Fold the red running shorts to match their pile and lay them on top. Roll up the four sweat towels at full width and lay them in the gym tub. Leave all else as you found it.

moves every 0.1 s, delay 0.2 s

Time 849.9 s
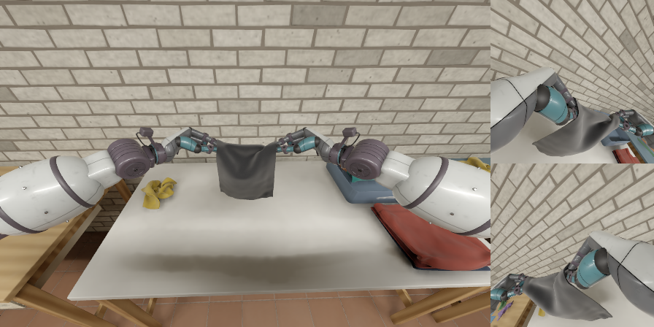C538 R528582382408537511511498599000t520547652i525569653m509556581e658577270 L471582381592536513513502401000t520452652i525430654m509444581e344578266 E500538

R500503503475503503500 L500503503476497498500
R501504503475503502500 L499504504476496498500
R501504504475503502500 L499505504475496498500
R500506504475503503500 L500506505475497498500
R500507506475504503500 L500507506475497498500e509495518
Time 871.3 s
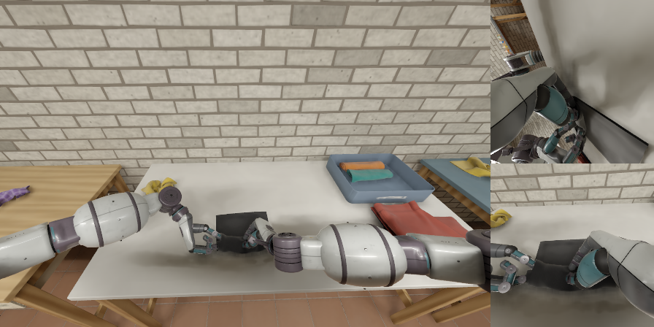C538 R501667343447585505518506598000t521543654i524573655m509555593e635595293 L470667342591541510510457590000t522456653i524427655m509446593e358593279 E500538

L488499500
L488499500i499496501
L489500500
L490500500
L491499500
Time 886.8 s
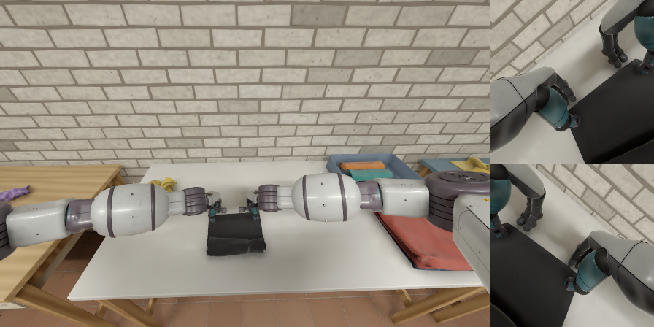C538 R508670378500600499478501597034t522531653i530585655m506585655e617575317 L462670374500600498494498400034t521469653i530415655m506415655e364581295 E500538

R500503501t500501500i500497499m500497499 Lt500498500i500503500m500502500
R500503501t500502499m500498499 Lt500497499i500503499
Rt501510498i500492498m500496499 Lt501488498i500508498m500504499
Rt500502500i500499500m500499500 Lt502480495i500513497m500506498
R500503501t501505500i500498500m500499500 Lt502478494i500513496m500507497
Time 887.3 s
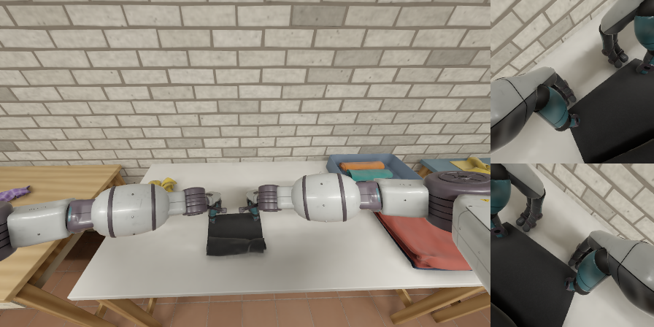C538 R508670378500600499478501597031t521531653i530583654m506583654e617575318 L462670375500600498494498400031t521468653i530417655m506416655e364581295 E500538

Rt501514497i500492498m500495499 Lt501489498i500506499m500504499
Rt502521494i500486496m500492498 Lt500501501i500500501
Rt501515495i500490497 L500502500t499505502i500498501m500499501
Rt500503500i500498500m500497500 Lt499506502i500499501m500500501
R500502501t500497502i500501501m500500501 L500503500t499507502i500498501
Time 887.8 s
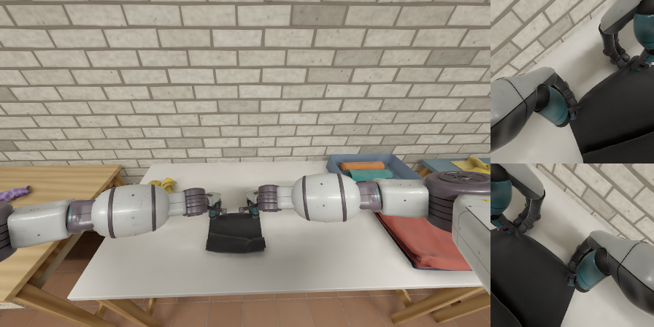C538 R508670378500600498478502597008t522547650i530572652m506578653e617575317 L462670374500600498494498400005t523450650i530427652m506423652e364581295 E500538

Rt499495502i500502501m500502501 Lt499507502i500498501m500500501
R501503500t499494502i500502501m500501501
Rt499494502i500502501 Lt500507502i500497501
Rt499493502i500502501
R500504500t499493502 Lt500506502
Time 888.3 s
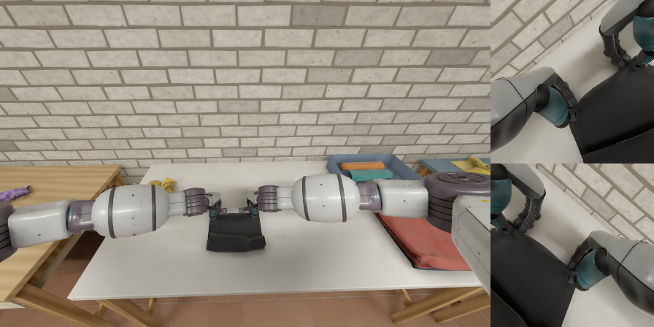C538 R508670378500600499478501597007t522548650i530573653m506576654e617576317 L463670375500600499494499400009t522454651i530426653m506423654e364581295 E500538

Rt499493502i500502501m500501500 Lt500506502i500497501m500499500
Rm500500501 Li500499501m500501500
Rt500496501i500501500 Lt500502501i500501500
R501503500t501506499i500495498m500496499 L499504500t501490498i500508498m500504499
Rt502515495i500489496m500493497 L499503500t502480493i500514495m500508497
Rt502520493i500486495m500492496 Lt503476491i499516494m501509497
Rt502521492i500486495m500493497 Lt503478491i499515494m501508497
R500503501t502521491i499485494 L500503501t503478491
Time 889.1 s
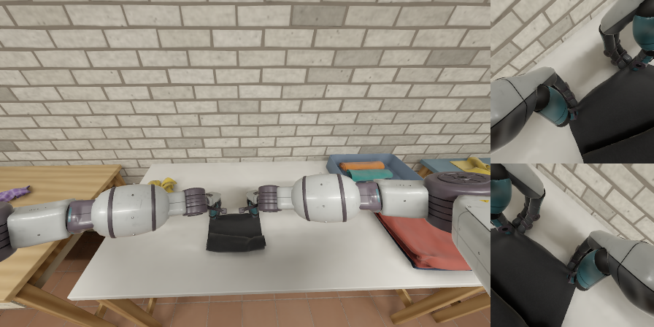C538 R508670378500600499478501597002t522549650i530571652m506573653e617576317 L462670374500600498494498400002t522451650i530430653m506427653e364581295 E500538

Rt502521491i499484494m500495498 Lt503478491i500516494
Rt502521491i499483494m501494498 Lt503477490i500517493m500505498
Li500518493m500506498
Rt503522490i499482493 Lt503477490
R501504500t503523490m500494498 L500504500
Lt503476490i499519493m500506498
Ri499482493
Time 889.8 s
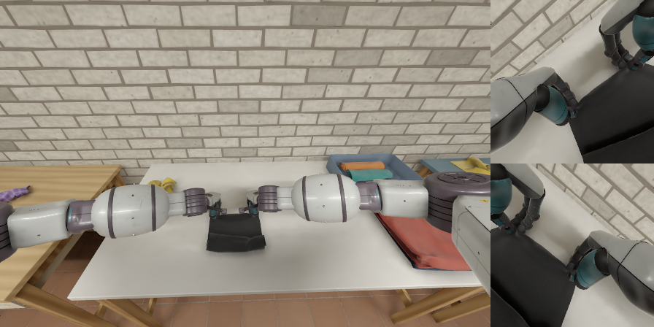C538 R508670378500600499478501597000t522551650i530570653m506568652e617576317 L462670375500600499494499400000t522449651i531430654m506432652e364581295 E500538

Rm500494497
Rt503524490 L500504500t503475489i498519492m500507497
hold
Ri500481493
Rm501493497 Li500520492
hold
R500502500t503525489i498481492 L499502501
R500499500m500492497 L500500502t503474489m501507497
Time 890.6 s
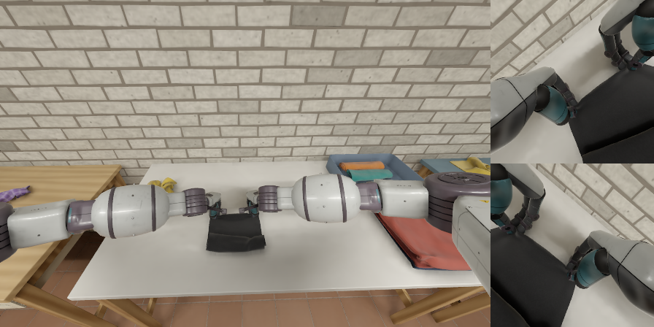C538 R508670378500600499478501597000t522551651i531570654m506568652e617576317 L462670375500600499494499400000t522449651i530430654m506432652e364581295 E500538

R500495500 L500496503500499501500
R500490499 L500492503
R500485498 L500488502m500508497
R500483496501501499500 L500486501501500500500
R500483494502501500500e503491500 L500486499502500500500i497520491
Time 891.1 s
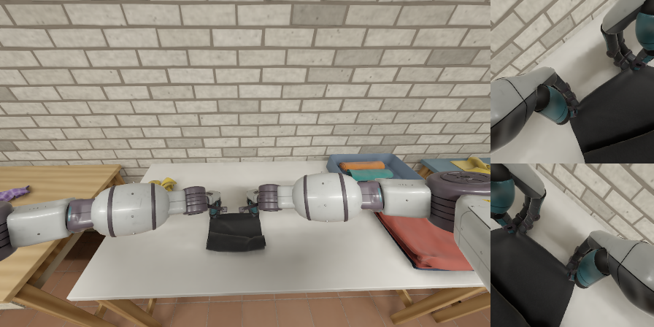C538 R508668377500600499478501597000t522551651i531569654m506567653e618575316 L462668375499600498495498400000t522449651i532431654m506432653e364581295 E500538

R499484493502500500500 L500486497503500500500t503474488
R500485492502501500500 L500486494503501500500i498521491
R500486490503501501500 L501487490502501500500
R501486489503501501500 L501488488503501500500e493494495
R500487488503501500500 L500488488503500500500
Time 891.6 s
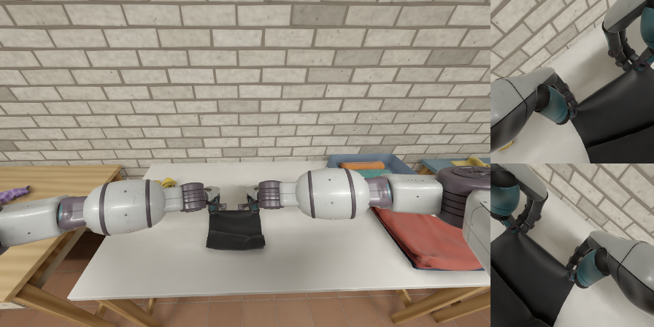C538 R508659375500600502479498598000t522551651i531569654m506567653e621571316 L462661374499600503495503400000t521449651i529430654m506433653e362578293 E500538

R500488487503501500500 L500489488503500499500
R500489486504501501500 L500490487504501499500
R500489485504501501500e506499496 L500491486504501500500
R500490484504501500500e505499497 L500491486504501500500
R500492484504501500500e505501496 L500493486505501500500
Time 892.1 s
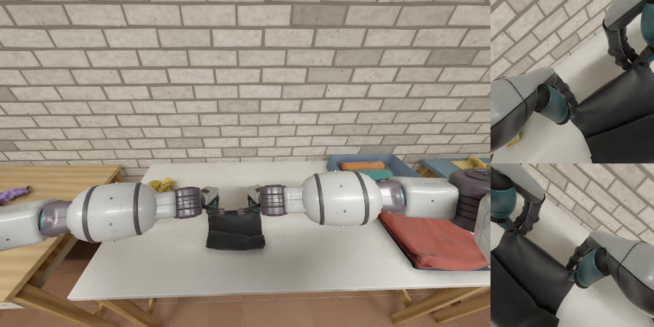C538 R509652368499600509481491598000t522552651i531569654m506567653e625571313 L463654368500600509494509401000t521449651i529430654m506433653e358576289 E500538

R500494483505501501500e505504495 L500494485505501499500
R500495482505501501500 L500496484504502499500
R501497481504501500500 L500497483504502500500
R500497482505501500500 L500497483505501500500
R500498482505501501500 L500499483505501499500e494502490
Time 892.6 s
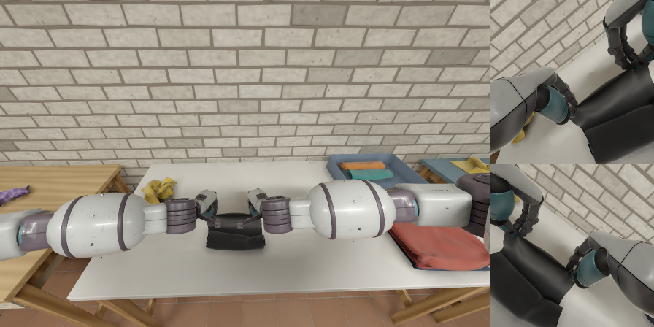C538 R509647359497598518483482597000t522552651i531569654m506567653e628572311 L463650360501598518492518402000t521449651i529430654m506433653e354577284 E500538

R500499481505502501500 L500500484505501499500e494502490
R500500482504502500500 L500499485505501499500e495503490
R500500489502501500500i498480492 L500500490
R500501496501500500500
Rt504525489
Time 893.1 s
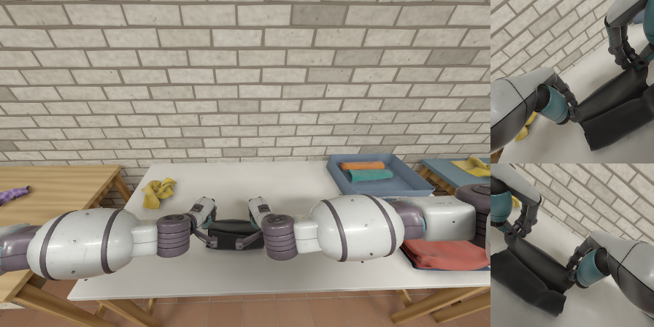C538 R509645350496596527486473595000t522552651i531569654m506567653e629577308 L463648352503596527490527404000t521449651i529430654m506433653e351578278 E500538

Rt504526489m501492496
hold
hold
Rm500491496
Ri498480491
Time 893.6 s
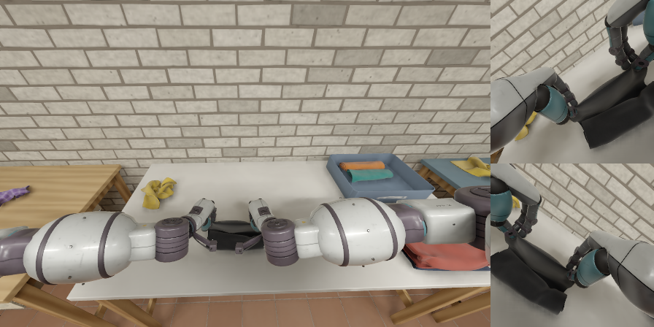C538 R509646349496596528486472595000t522552651i531569654m506567653e629577308 L463648351503596527490528404000t521449651i529430654m506433653e350579278 E500538

Rt504526488
hold
R500500499i497480491
hold
R500500495501500500500 L500500496502501500500
R501499488503500500500e501503498 L500500489504501500500
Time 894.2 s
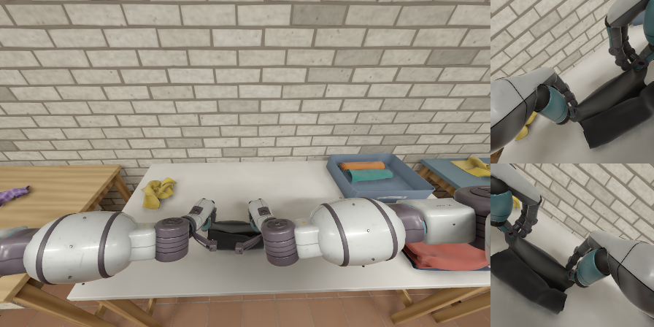C538 R509646349496596528486472595000t522552651i532569654m505567653e629577308 L463648351503596527490528404000t521449651i529430654m506433653e351579278 E500538

R501500482505501501500e501507496 L500501483505501499500
R501503481506501501500e499512495 L500503483506502499500
R500507481505501501500e498515495 L499506484506502499500
R500509482505501501500e496517496 L500508485505501499500
R500509484506502500500e496516496 L500508486506501499500
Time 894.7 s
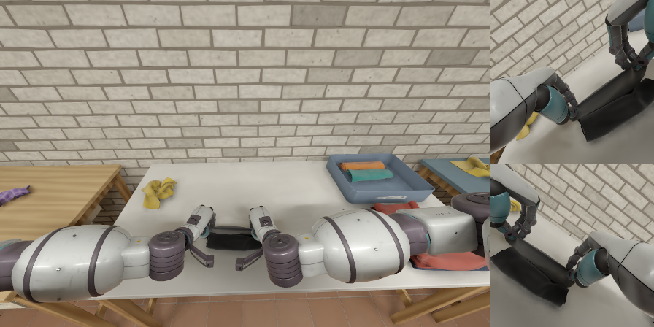C538 R510646342495594535487465593000t522552651i532569654m505567653e629580307 L464649345504594535487535407000t521449651i529430654m506433653e349581274 E500538

R500511484506502500500e495518496 L500510486506501499500
R500511485506501500500e495517495 L499509488506501499500
R500515486505501500500e496518495 L499512488505500499500t504474489
R500514488506501501500e495517494 L500512489506500499500
R500516488507501501500e495517494 L500514490506501499500
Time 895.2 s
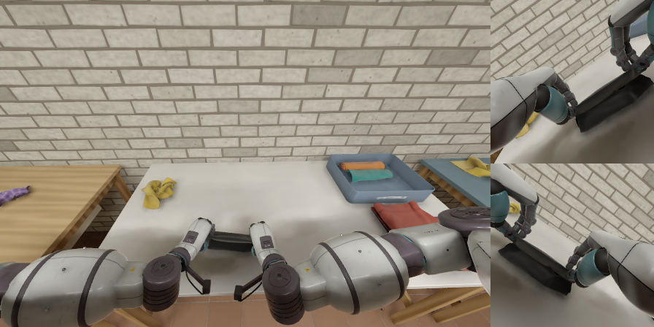C538 R510652334495589544489455589000t522552651i532569654m505567653e627589304 L464654338506589545486545412000t521449651i529430654m506433653e348586268 E500538

R501516489507501500500e494518494 L499514492507501499500t504474488m501508496
R500517490507501500500e494518494 L499514493508500498500i499522491
R500517493506500500500e495515495 L500514493506500498500
R500515497e497509497 L500512495
R501511500501500500500e498505498 L500509497501501500500
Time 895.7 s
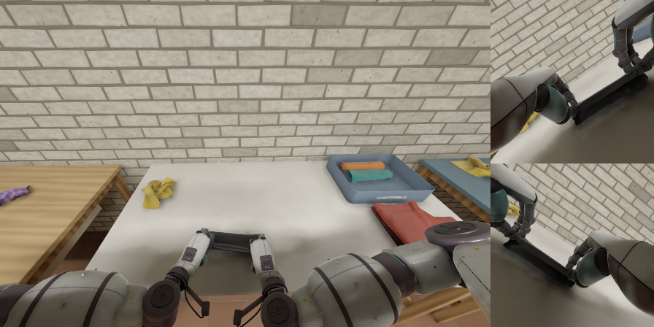C538 R510661328495583556491444582000t522552651i532569654m505567654e624600300 L464661333509582556487557419000t520448651i527429655m506433653e348593262 E500538

R501509500e499503498 L500506499t505473488i502523490
R500506500 L499504499
hold
R500500500
hold
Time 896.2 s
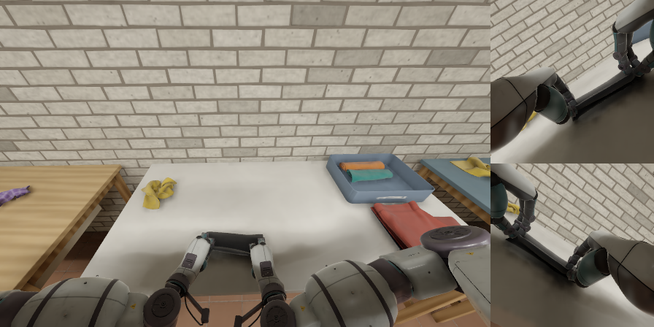C538 R510665328495582557491443582000t522552651i532569654m505567654e623602299 L464664332509582557486558419000t520448651i528429655m506433653e349594262 E500538

hold
Rt503523490i497482492m501492496 Lt504476490i501521492m500507497
Rt502511496i497491496m501498498 L500500500t503489496i501512496m500502499
Rt500496501i498501499m501504500 Lt501503501i501501499m500496500
Rt500491502i499504500m501506501 Lt500508502i500497500m500494501
Rt500489502i499503500m500505501 Lt500509502m500494501
Rt500491502i499503501 Lt500508501i500497500
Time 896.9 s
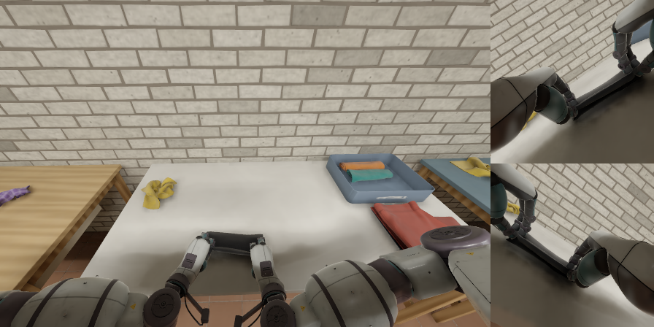C538 R510665328495582557491443582000t521550652i530571654m506570654e623602299 L464664332509582557486558419000t521450652i530429655m506430654e349594262 E500538

Rt500497500i500501500m500501500 Lt500503500i500499500m500499500
Rt500501500
Rt500498500i500503500m500503500 Lt500501500i500498500m500498500
Ri500504500 Lt500503500i500496500m500497500
Rm500503500 Li500497500m500497500
hold
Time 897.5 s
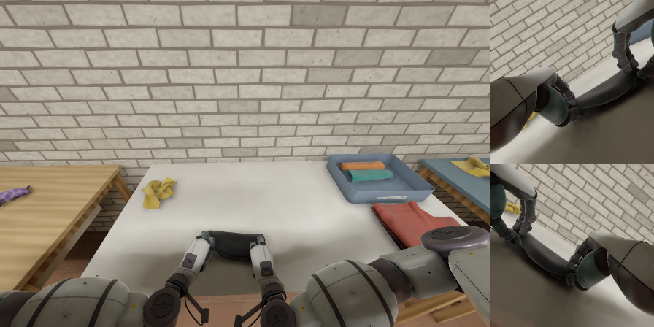C538 R510665328495582557491443582012t521542653i530574654m506574654e623602299 L464664332509582557486558419012t521458653i530426655m506426655e349594262 E500538

hold
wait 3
R500499498t501499500m500501500 L500499499i500499500m500499500
R500498497i500501500 L500498497t500501500
R500497495t500498500i500502500m500502500 L500497494t500502500i500498500m500498500
R500495493m500501500 L500496493t500501500i500499500m500499500
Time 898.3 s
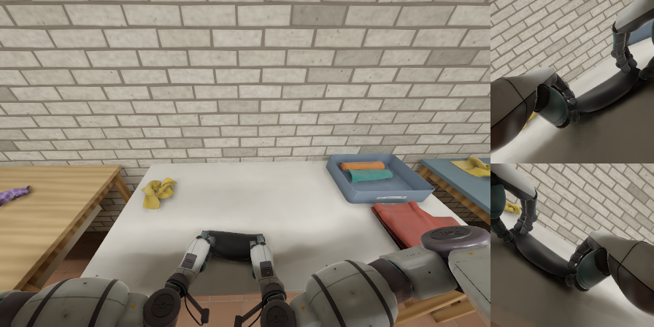C538 R510665328495582557491443582018t521539653i530577654m506577654e623602299 L464664332509582557486557419018t521461653i530423655m506423655e349594261 E500538

R500493493t500496500i500504500m500504500 L500493494t500504500i500496500m500496500
R500490495t500499500i500501500m500501500 L500490495t500501500i500499500m500499500
R500488497t500496500i500504500m500504500e501496503 L500488496t500504500i500496500m500496500
R500488498t500499500i500501500m500501500e501495504 L500487498t500501500i500499500m500499500
R500488499t500495500i500504500m500504500e501495503 L500487500t500504500i500496500m500496500
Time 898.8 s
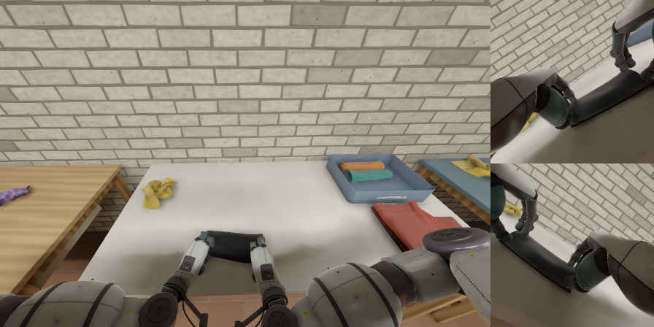C538 R510661325495582557491443582025t521535653i530581654m506581654e624602299 L464661329509582557486557419024t521464653i530420655m506419655e348593260 E500538

R501487500t500499500i500501500m500501500e501495502 L500488500t500501500i500499500m500499500
R501488501498501500500t500496500i500504500m500504500e502494502 L500488500498500500500t500504500i500496500m500497500
R500489501496500500500t500499500i500501500m500501500e503493503 L500489501496500501500t501501500i500499500m500499500
R500490503492500500500t500496500i500504500m500504500e504489504 L500491503492500502500t501504500i500496500m500496500
R500493506489500499500t500499500i500501500m500501500e505486505 L501493505489500502500t500501500i500499500m500499500
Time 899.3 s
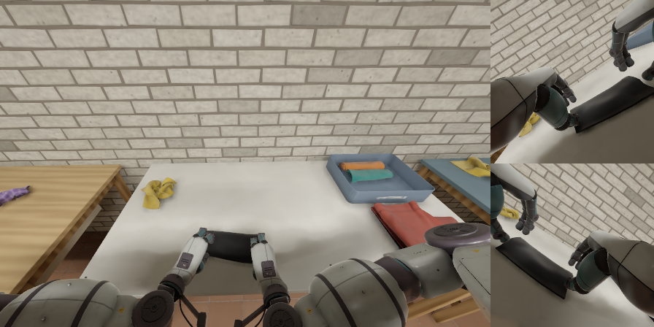C538 R510655324495583556491444582032t521532653i530584654m506584654e624599300 L464654328509582556486557419031t521467653i530416655m506416655e346590259 E500538

R500493508487500499500t501496500i500504500m500504500e505483505 L501492508488500502500t500504500i500497500m500497500
R500494510487500499500t501499500i500501500m500501500e505482506 L501494509487500503500t500501500i500499500m500499500
R501494512487500499500t500496500i500504500m500504500e505482506 L502495510487501503500t500504500i500496500m500496500
R501494514487500499500t500499500i500501500m500501500e505481506 L502495511487501503500t500501500i500499500m500499500
R501495514488500500500t500495500i500504500m500504500e505482505 L502495512488500502500t500504500i500497500m500497500
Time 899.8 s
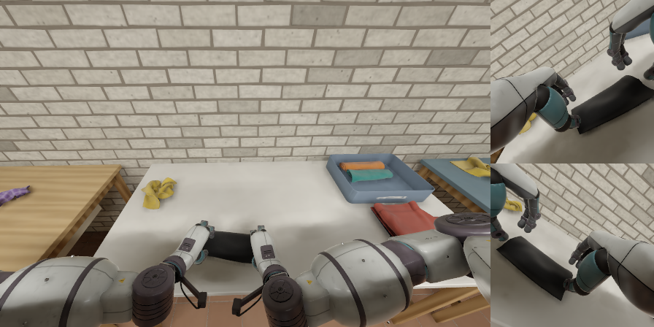C538 R510651327496592539491461592040t521528653i530589654m506589654e627592303 L464651331506592539485540409038t521471653i530413655m506412655e346584265 E500538

R501496515489500500500t500499500i500501500m500501500 L502496513488500502500t500501500i500499500m500499500
R501497514490500499500t500496500i500504500m500504500 L502498513489500502500t500504500i500496500m500496500
R500496514490500499500t500499500i500501500m500501500 L502497513490500502500t500501500i500499500m500499500
R500498515491500499500t500495500i500504500m500504500 L502498512491500502500t500504500i500497500m500497500
R501499515491500500500t500499500i500501500m500501500e501486505 L502498513492500502500t500501500i499500500m500499500e507489516
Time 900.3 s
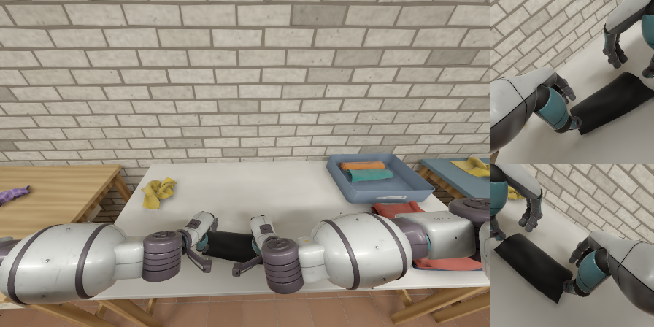C538 R511649333498598518490482598047t521525653i530592654m506592654e629583306 L465649336503598518483518403045t521475653i530409655m505409655e348578274 E500538

R501499513492500500500t500496500i500504500m500504500 L502498511493500501500t500504500i500496500m500496500
R501498511494500500500t500499500i500501500m500501500 L501498509494501501500t500501500i500499500m500499500
R501499507496500500500t500495500i500504500m500504500 L501500506495500501500t500504500i500496500m500497500
R500498505498500500500t500493500i500506500m500506500 L501499505497500501500t500506500i500494500m500494500
R500500502499500500500t500490500i500509500m500509500 Lt500509500i500491500m500491500
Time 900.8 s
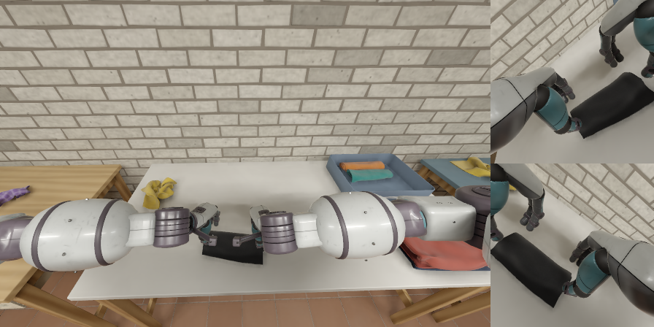C538 R511649340500600502490498600055t521520653i530596654m506596655e628577308 L466648341501600503483503402053t521478653i530405655m505405655e351573281 E500538

Rt500489500i500511500m500511500 Lt501511500i500490500m500489500
R500500500t500489500i500511500m500511500 Lt501512500i500489500m500489500
Rt500489500i500511500m500511500 Lt500512500i500489500m500489500
Rt501490500i500509500m500509500 Lt500511500i500489500m500489500
Lt500508500
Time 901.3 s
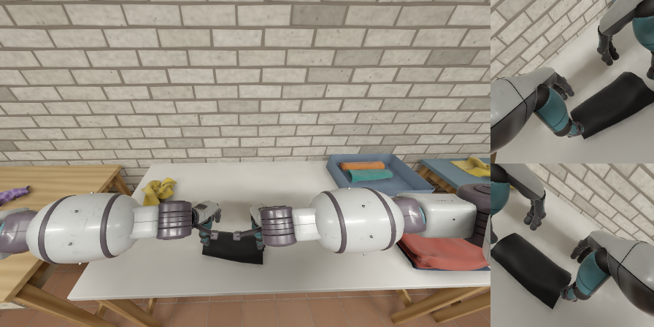C538 R511648341500600500490500600082t521507654i530609655m506609655e628576308 L466648343500600500483500402077t521491653i530393655m505393655e352573283 E500538

hold
hold
R500502500 L499502501
R500504501 L499504502
R499507502 L499507502
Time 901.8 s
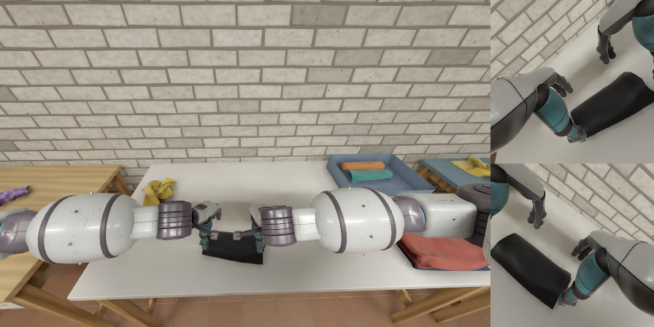C538 R511648341500600500490500600100t522497653i530618655m506618655e628577308 L466648343500600500483500402100t521503653i530382655m505382655e352573283 E500538

R499508503 L500508503
R499511503500499500500 L499511503
R499512504 L499512503
R499514503e497503502 L499514503
R499513502e497503502 L499514503
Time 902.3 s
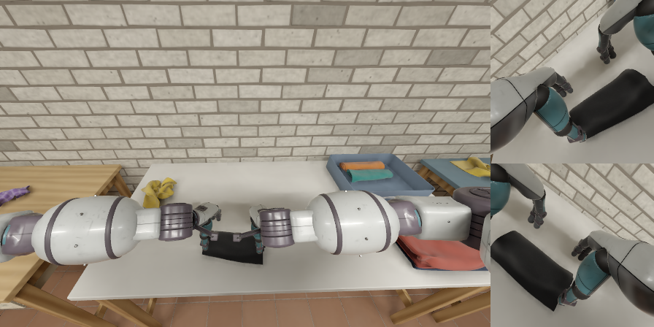C538 R510653342500600500490500599100t522497653i530618655m506618655e628578308 L465653344500600500483500402100t521503653i530382655m505382655e352575283 E500538

R499513502500500500500 L500514501500500499500
R500514501 L500513501e501503500
R500514500 L500514500e502503501
R500514500 L500514500
R500514500500500500500 L500514500
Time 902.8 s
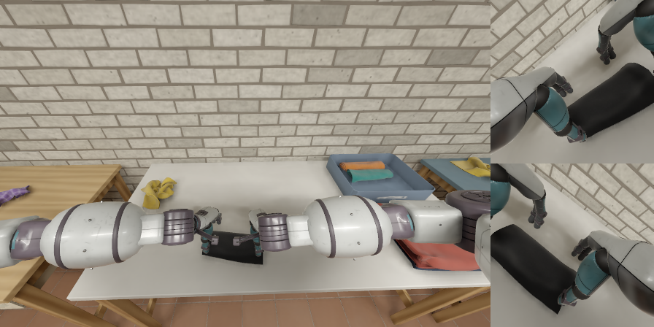C538 R510660343500600500490500599100t522497653i530618655m506618655e627581308 L465660345500600500483500402100t521503653i530382655m505382655e353577282 E500538

R500514500 L500514500
R500511500 L500511500
R500509500 L500509499
R500507500 L500507499
R500506500 L500506500
